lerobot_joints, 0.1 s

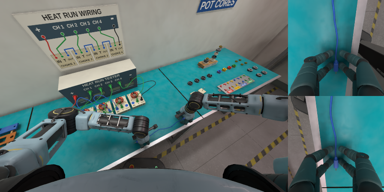R joints 88 58 -124 111 75 -58 32, 397 -261 15, 0 0 -100, 91 42 0, 11, tips 19 -13 131, 19 14 131, -19 14 131, -19 -14 131. L joints 53 23 -96 117 50 -88 122, 270 11 15, 0 0 -100, -90 -43 0, 11, tips 18 15 131, 19 -13 131, -19 -14 131, -19 14 131. Torso joints 737. Base. Head 0 53. Camera 128 -1 629, 60 0 -80, 0 -100 0
{"right_j1.pos": 88.3, "right_j2.pos": 58.4, "right_j3.pos": -123.7, "right_j4.pos": 110.8, "right_j5.pos": 74.6, "right_j6.pos": -57.9, "right_j7.pos": 32.2, "right_grip.pos": 10, "right_thumb_x.pos": 18.7, "right_thumb_y.pos": -13.3, "right_thumb_z.pos": 131.0, "right_index_x.pos": 18.6, "right_index_y.pos": 13.8, "right_index_z.pos": 131.1, "right_middle_x.pos": -18.6, "right_middle_y.pos": 13.8, "right_middle_z.pos": 131.1, "right_ring_x.pos": -18.6, "right_ring_y.pos": -14.1, "right_ring_z.pos": 131.3, "left_j1.pos": 52.9, "left_j2.pos": 22.8, "left_j3.pos": -95.9, "left_j4.pos": 116.7, "left_j5.pos": 50.0, "left_j6.pos": -88.1, "left_j7.pos": 122.1, "left_grip.pos": 10, "left_thumb_x.pos": 18.3, "left_thumb_y.pos": 14.7, "left_thumb_z.pos": 130.8, "left_index_x.pos": 18.6, "left_index_y.pos": -12.6, "left_index_z.pos": 131.3, "left_middle_x.pos": -18.6, "left_middle_y.pos": -14.2, "left_middle_z.pos": 130.9, "left_ring_x.pos": -18.6, "left_ring_y.pos": 14.5, "left_ring_z.pos": 131.1, "t1.pos": 737.0, "forward.pos": 0.0, "left.pos": 0.0, "turn_left.pos": 0.0, "pan.pos": 0.0, "tilt.pos": 52.7}

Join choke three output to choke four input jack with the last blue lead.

{"right_j1.pos": 87.2, "right_j2.pos": 58.4, "right_j3.pos": -122.8, "right_j4.pos": 110.5, "right_j5.pos": 74.1, "right_j6.pos": -57.9, "right_j7.pos": 32.1, "right_grip.pos": 2, "right_thumb_x.pos": 18.8, "right_thumb_y.pos": -8.3, "right_thumb_z.pos": 131.0, "right_index_x.pos": 18.6, "right_index_y.pos": 8.8, "right_index_z.pos": 131.1, "right_middle_x.pos": -18.6, "right_middle_y.pos": 11.9, "right_middle_z.pos": 131.1, "right_ring_x.pos": -18.6, "right_ring_y.pos": -11.3, "right_ring_z.pos": 131.3, "left_j1.pos": 52.8, "left_j2.pos": 22.7, "left_j3.pos": -96.0, "left_j4.pos": 116.3, "left_j5.pos": 49.8, "left_j6.pos": -87.8, "left_j7.pos": 122.0, "left_grip.pos": 2, "left_thumb_x.pos": 18.3, "left_thumb_y.pos": 10.7, "left_thumb_z.pos": 130.8, "left_index_x.pos": 18.6, "left_index_y.pos": -6.6, "left_index_z.pos": 131.3, "left_middle_x.pos": -18.6, "left_middle_y.pos": -12.8, "left_middle_z.pos": 131.0, "left_ring_x.pos": -18.6, "left_ring_y.pos": 10.8, "left_ring_z.pos": 131.1, "t1.pos": 738.9, "forward.pos": 0.0, "left.pos": 0.1, "turn_left.pos": 0.0, "pan.pos": -0.1, "tilt.pos": 52.7}
